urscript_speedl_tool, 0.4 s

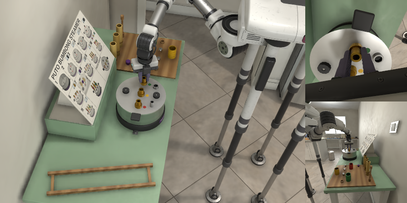R 25 1322 1215, 0 100 0, 96 0 28, 22. Base. Camera 1481, 4 77 63, 100 -5 0

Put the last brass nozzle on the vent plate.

speedl(in_tool([0.000, 0.000, 0.000, 0.01, 0.00, 0.80]), a=5)
rq_move(160)
set_base([0.000, 0.000, 0.000])
